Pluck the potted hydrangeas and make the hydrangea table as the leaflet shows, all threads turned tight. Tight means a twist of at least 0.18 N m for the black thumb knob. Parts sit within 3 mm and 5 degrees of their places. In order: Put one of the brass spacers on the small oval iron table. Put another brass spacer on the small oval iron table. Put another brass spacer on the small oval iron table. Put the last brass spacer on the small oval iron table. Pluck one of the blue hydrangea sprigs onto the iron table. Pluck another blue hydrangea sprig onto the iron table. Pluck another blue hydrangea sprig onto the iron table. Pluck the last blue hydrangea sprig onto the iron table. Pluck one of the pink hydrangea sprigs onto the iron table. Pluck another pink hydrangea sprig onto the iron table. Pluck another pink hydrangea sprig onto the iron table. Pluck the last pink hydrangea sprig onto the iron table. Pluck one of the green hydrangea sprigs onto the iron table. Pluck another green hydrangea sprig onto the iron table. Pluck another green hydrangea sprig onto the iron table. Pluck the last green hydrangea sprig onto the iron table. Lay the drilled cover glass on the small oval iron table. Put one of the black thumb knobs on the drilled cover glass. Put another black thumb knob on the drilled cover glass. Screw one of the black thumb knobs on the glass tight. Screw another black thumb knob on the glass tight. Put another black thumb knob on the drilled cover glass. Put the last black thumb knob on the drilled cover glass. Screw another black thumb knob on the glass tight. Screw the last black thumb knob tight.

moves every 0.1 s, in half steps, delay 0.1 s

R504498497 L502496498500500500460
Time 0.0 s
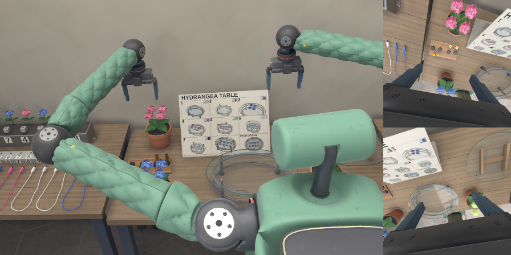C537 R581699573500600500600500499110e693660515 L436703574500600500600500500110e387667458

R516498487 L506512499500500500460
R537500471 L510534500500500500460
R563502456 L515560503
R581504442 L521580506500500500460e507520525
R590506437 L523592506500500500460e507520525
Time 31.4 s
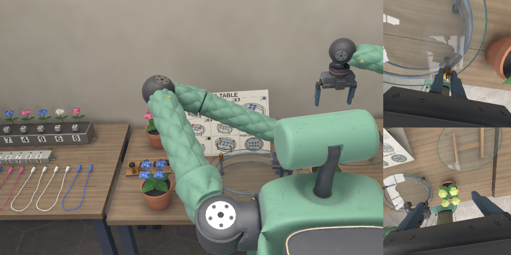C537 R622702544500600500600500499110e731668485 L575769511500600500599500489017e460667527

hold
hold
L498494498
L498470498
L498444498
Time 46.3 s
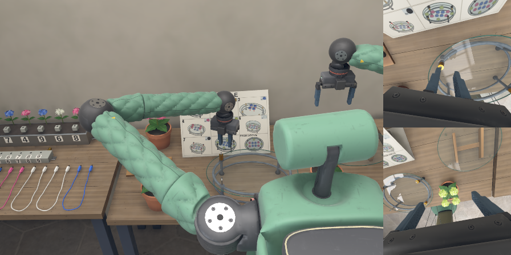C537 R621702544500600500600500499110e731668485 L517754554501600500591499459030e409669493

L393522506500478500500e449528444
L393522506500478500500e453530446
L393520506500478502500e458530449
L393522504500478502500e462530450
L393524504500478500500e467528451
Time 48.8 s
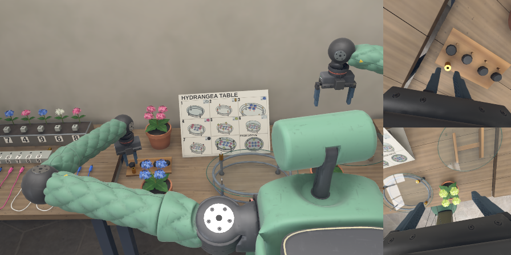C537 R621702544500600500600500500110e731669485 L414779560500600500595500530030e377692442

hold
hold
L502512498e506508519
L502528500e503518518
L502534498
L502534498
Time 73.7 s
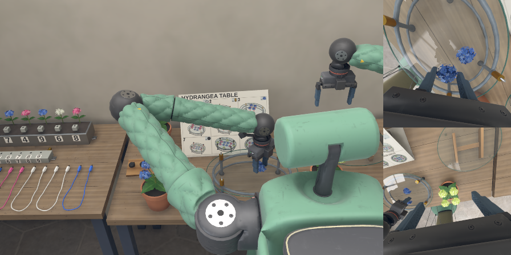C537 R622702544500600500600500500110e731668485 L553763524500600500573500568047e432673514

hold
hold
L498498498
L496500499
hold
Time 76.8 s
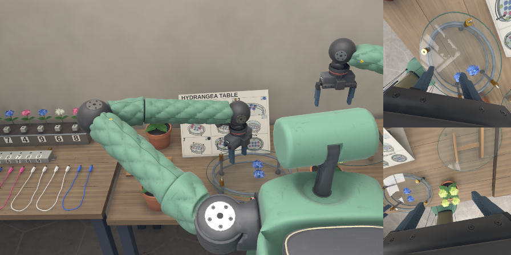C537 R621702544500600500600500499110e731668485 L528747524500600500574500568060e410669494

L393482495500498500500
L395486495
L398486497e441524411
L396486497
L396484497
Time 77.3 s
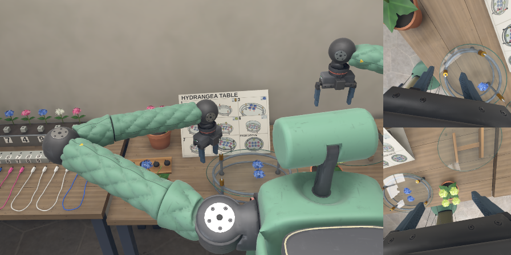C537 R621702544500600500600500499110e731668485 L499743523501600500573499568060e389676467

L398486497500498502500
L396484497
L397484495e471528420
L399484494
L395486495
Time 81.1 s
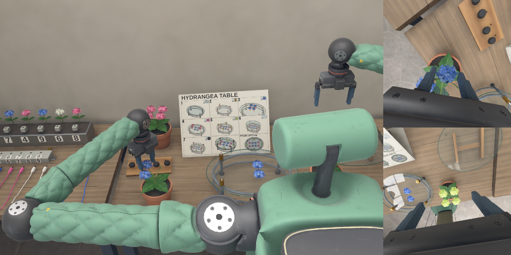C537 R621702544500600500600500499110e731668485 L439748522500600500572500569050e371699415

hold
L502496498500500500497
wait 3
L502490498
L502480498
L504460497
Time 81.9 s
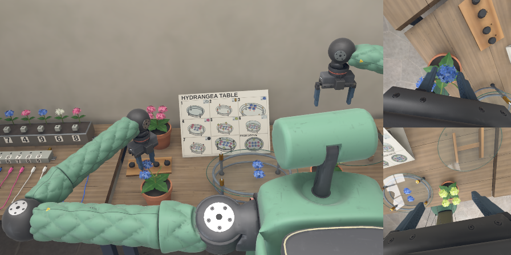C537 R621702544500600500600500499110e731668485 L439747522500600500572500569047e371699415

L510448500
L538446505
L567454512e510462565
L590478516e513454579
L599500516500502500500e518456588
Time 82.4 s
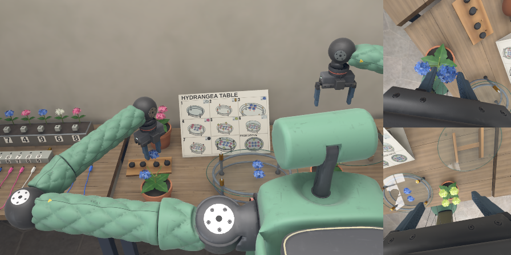C537 R621702544500600500600500499110e731668485 L449736524500600500572500569047e372694422

L598516514e523462591
L598524514e528464595
L596528515e530466594
L596526515e537468599
L596526515e543472602
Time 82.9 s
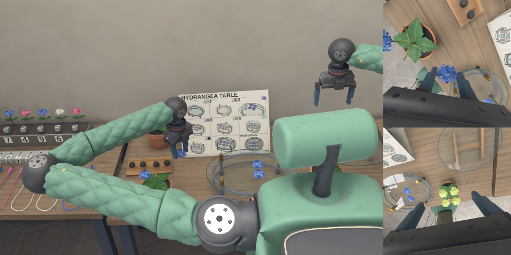C537 R621702544500600500600500500110e731668485 L476742528500600500572500569047e378684445

L596528515500502500500e548476603
L596528515e554480604
L598530514e558482603
L598530514e564484602
L596528515
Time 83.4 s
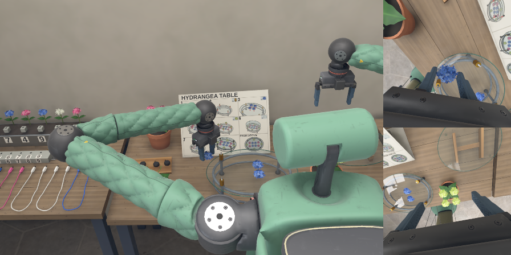C537 R621702544500600500600500499110e731668485 L503751533500600499573501568047e391677471

L594526515
L596528515502502500500
L597528517e580500591
L590528516e583502584
L573522511e567506565
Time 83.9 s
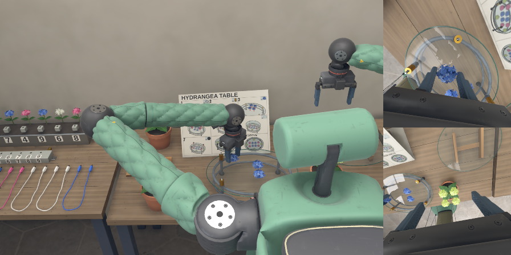C537 R621702544500600500600500499110e731668485 L529760538499600500574501568047e411675497

L552514505e549510546
L527504503e527508525
hold
L498498498
hold
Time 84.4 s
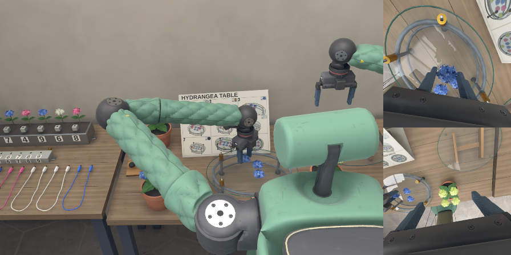C537 R622702544500600500600500500110e731668485 L539763540499600500574500568047e421675506

hold
L500498498
L498498498
L496498499
hold
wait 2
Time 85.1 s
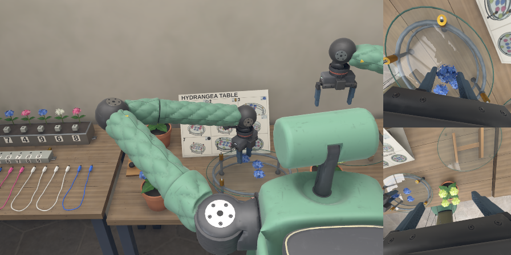C537 R622702544500600500600500499110e731668485 L538763540500600500574500568047e421675506

L499514496
L499528496
L498532498
L498528498
L500522498
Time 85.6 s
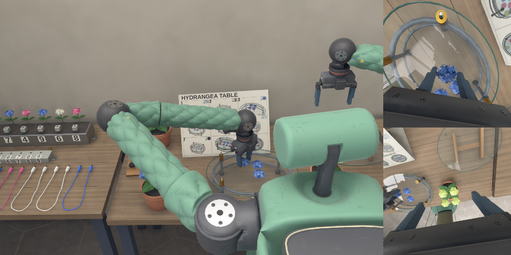C537 R622702544500600500600500499110e731668485 L538769540500600500574500568047e421678507

L499516496
hold
L498500498
hold
hold
L500498498500500500509
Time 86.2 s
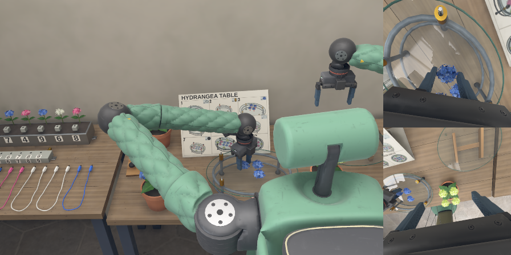C537 R622702544500600500600500499110e731668485 L538772540500600500574500568047e422680508

hold
hold
hold
L498494498e507498505
L498470498e502486500
L495444497e497478492
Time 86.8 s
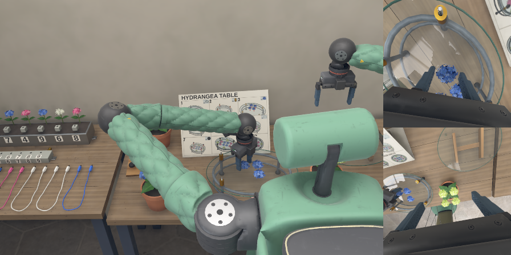C537 R622702544500600500600500499110e731668485 L538772540499600500574500568056e422680508

L473428489e470474471
L445422480500500500504e452472450
L424434473
L409450468
L403464469
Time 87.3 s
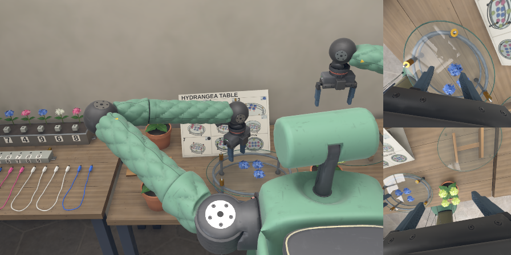C537 R622702544500600500600500500110e731668485 L528754536500600500574500568060e411672496

L402472467e429512414
L400476466500498500500e430516405
L402480465e435522404
L402480465e441526403
L402480467e448532404
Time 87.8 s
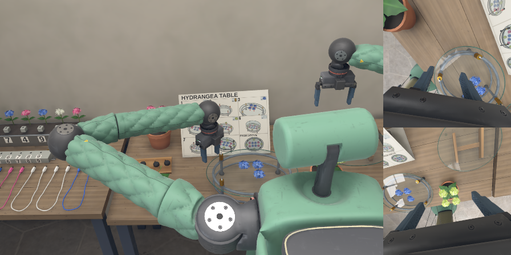C537 R621702544500600500600500499110e731668485 L501747527500600501573499568060e390676469

L400480468e453534401
L402480467498498500500e459536402
L402478467e463542401
L402480465e472540404
L404480465
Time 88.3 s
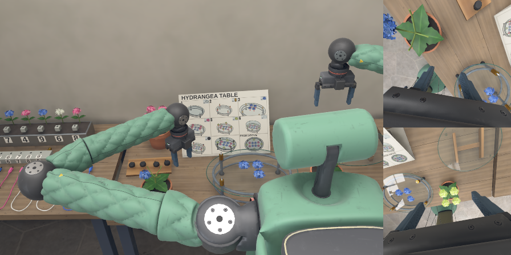C537 R621702544500600500600500499110e731668485 L473742519501600500573499569060e376687438

L404478467
L405478469500498502500
L407480469
L426484473
L445486480
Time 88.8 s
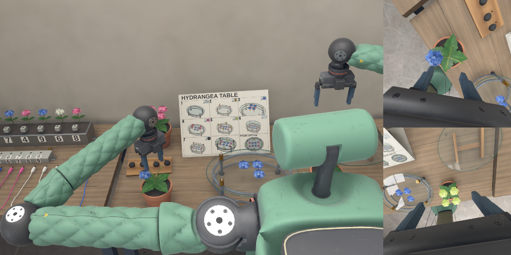C537 R621702544500600500600500499110e731668485 L446737510501600500572499569060e371700410

L472492489
L493496495
hold
hold
hold
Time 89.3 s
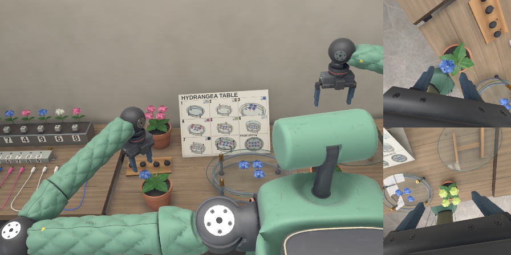C537 R621702544500600500600500499110e731668485 L439736507500600500572500569060e371704403

L502496498
L504494497
L506494499
hold
hold
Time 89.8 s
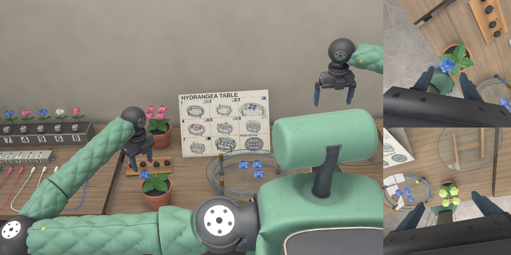C537 R621702544500600500600500500110e731668485 L439736507500600500572500569060e371704403

hold
L502514498
L502534498
L501540496
L502538498
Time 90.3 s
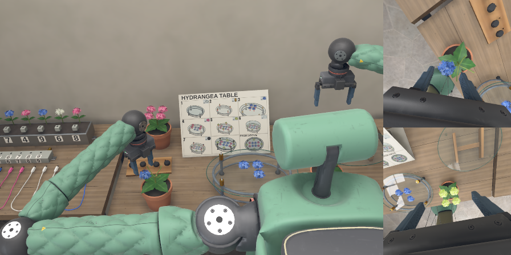C537 R621702544500600500600500499110e731668485 L439741507500600500572500570060e371704403

L504532497
L504522497
L502508498
hold
hold
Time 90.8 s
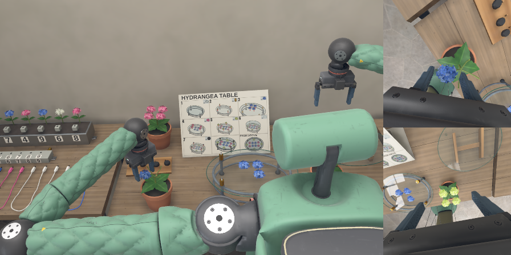C537 R621702544500600500600500499110e731668485 L439748507500600500572500569060e371705401

L502496500500500500497
hold
L502498498
L502498498500500500497
L502496498
L502496498500500500497
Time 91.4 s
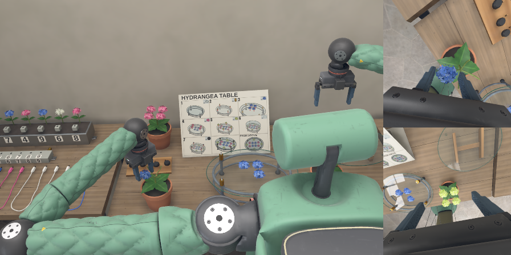C537 R621702544500600500600500499110e731668485 L439748507500600500572500569054e371704401

hold
L502496498500500502497
hold
L504496497500500500497
hold
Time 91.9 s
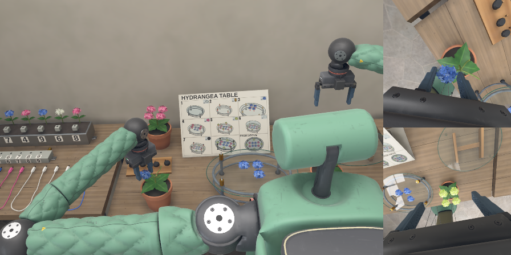C537 R621702544500600500600500499110e731668485 L439748507500600500572500570047e371704402

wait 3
L502488498
L504480499
L514466501
L529460503
L561474509
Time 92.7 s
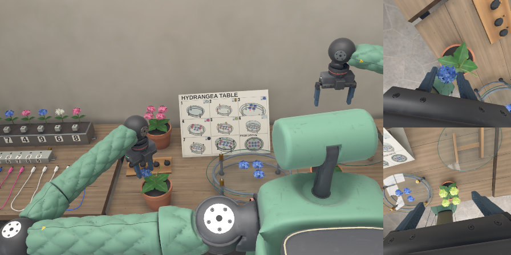C537 R621702544500600500600500499110e731668485 L440744507500600500572500569047e371703403

L590494516
L605510517500502500500
L607516517e515448605
L605520515
L606520515
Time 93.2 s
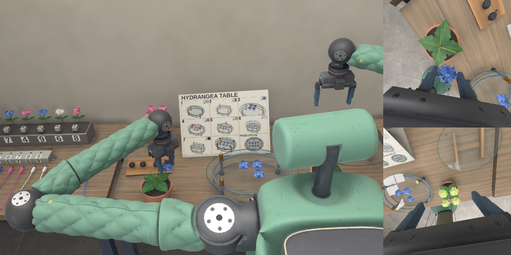C537 R621702544500600500600500499110e731668485 L463744512500600499572501569046e373694424

L606524515
L605522517
L603522516502502500500e549460621
L603524516e557460622
L601522516
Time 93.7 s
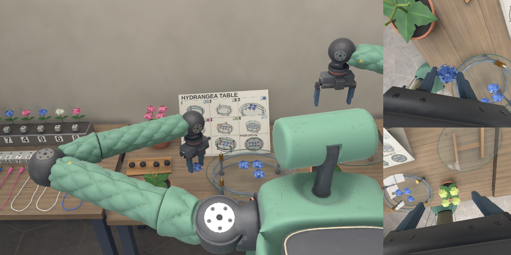C537 R621702544500600500600500499110e731668485 L491751517499600500573501569046e382682455

L601522516
L601522516500502498500e578484616
L601522518e582486611
L603522517e585490606
L598522514
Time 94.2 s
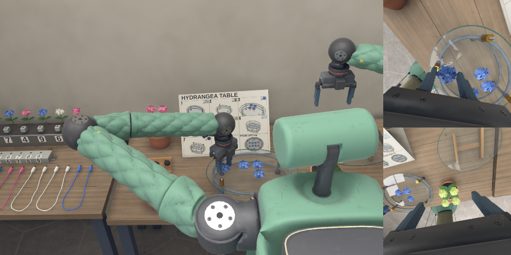C537 R621702544500600500600500499110e731668485 L519758522499600500573501568046e402675486

L581518511
L556512508
L529504503
hold
hold
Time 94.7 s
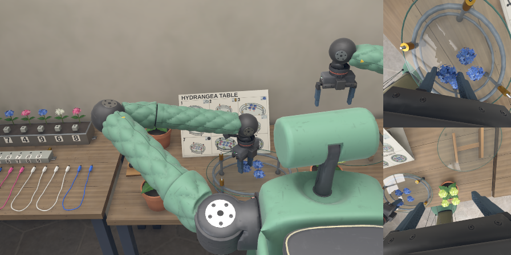C537 R622702544500600500600500500110e731668485 L538763525499600500573501568046e418675504

hold
hold
hold
L498500500
L496500499
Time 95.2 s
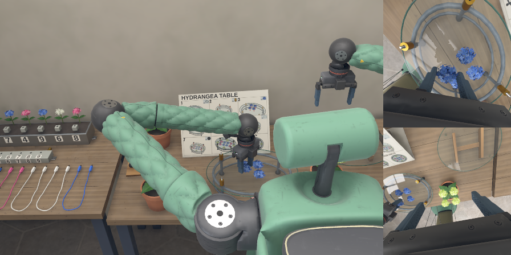C537 R622702544500600500600500499110e731668485 L538763525500600500573500568046e418675504

L496498499
hold
hold
hold
L500514498
L500528498e508514511
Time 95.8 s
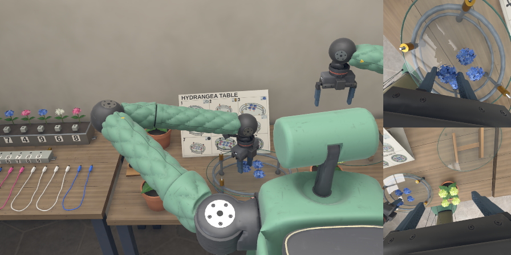C537 R622702544500600500600500499110e731668485 L537763525500600500573500568046e418675503

L500532498
L497528496
L497522496
L500514498
L500506498
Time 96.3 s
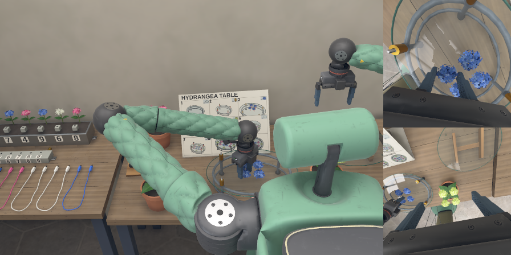C537 R622702544500600500600500499110e731668485 L537771525500600500573500568046e419679505

hold
hold
L500498498500500500510
hold
hold
hold
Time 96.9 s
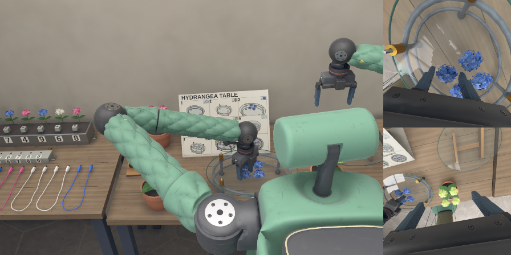C537 R622702544500600500600500499110e731668485 L537772525500600500574500568056e419680505

L498484498
L498460498
L494434501e496472489
L487414508e488460480
L468420524500502500504e476472470
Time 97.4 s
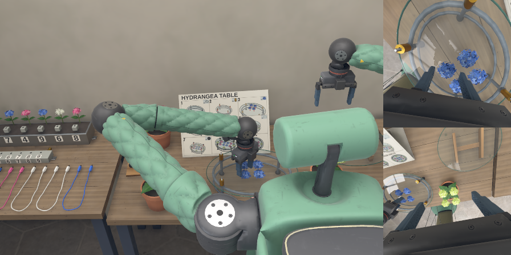C537 R622702544500600500600500499110e731668485 L537764526500600500573500568056e418676503

L446448547e465492464
L428468562e460504461
L423480567e463512464
L421484568500502500500e467512467
L421482568e472508471
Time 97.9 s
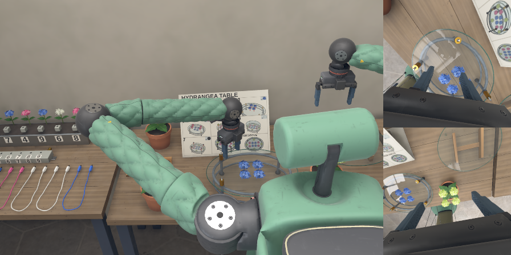C537 R621702544500600500600500499110e731668485 L522751539500600500574500567060e407672492

L425482565
L425482567
L423482567502502502500
L423482567e492504489
L425482565e497504496
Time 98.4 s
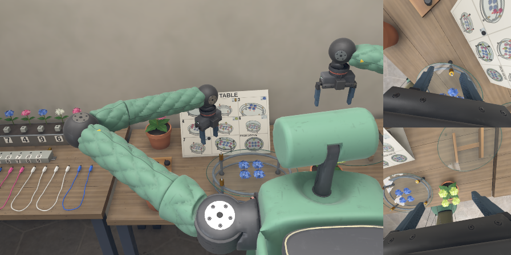C537 R621702544500600500600500499110e731668485 L501747558500600500575500566060e400675483

L425482567e500506502
L425482567500502500500e503504506
L425482567e506504509
L423480567e508504513
L425482567e511502516
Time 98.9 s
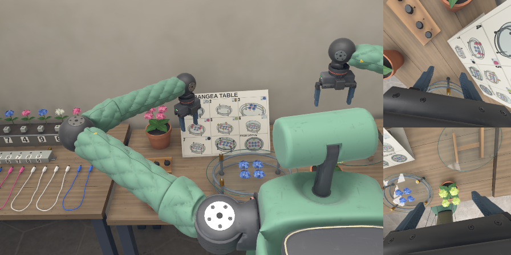C537 R621702544500600500600500499110e731668485 L480742577501600499576500565060e398675481

L427482565502502502500e514502520
L427482566e517502523
L427482566e522504531
L427480565e525504534
L435482557500502502500e524506532
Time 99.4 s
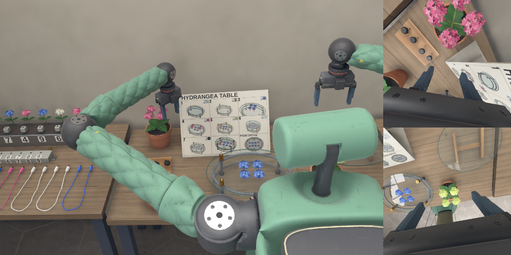C537 R621702544500600500600500499110e731668485 L459738596500600500577500564060e399675483

L451486544e524504532
L472490526e521500527
L490492510
hold
hold
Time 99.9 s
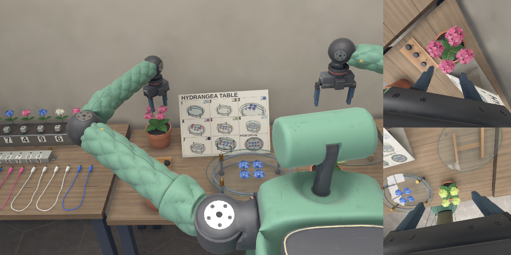C537 R621702544500600500600500499110e731668485 L447736606500600500577500564060e402675487

hold
hold
hold
L506494497
hold
hold
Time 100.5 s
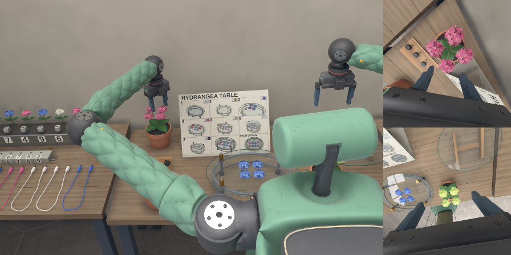C537 R621702544500600500600500499110e731668485 L448736606500600500577500564060e402675487

hold
L501514496
L501534496
L501542496
L502540498
L500530498
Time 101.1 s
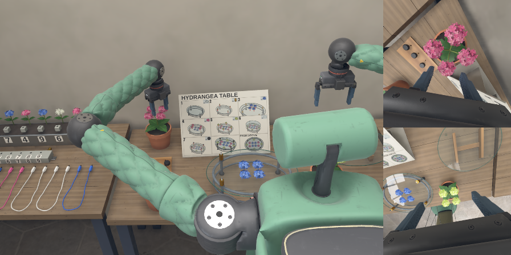C537 R621702544500600500600500499110e731668485 L448742606500600500577500564060e402677487

L502520498
L502508498
hold
hold
L502496498500500500497
